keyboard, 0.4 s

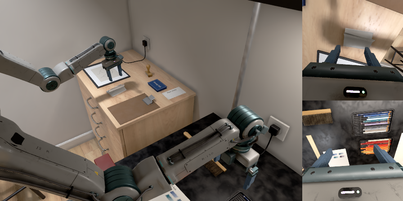R 220 608 420, 0 100 0, 53 0 -85, 110. L -248 671 1142, 6 100 0, -72 5 -70, 64. Camera 769, -3 60 80, 100 5 0

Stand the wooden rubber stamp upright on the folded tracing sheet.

L> d42 r24 w33 k1 q20 l13
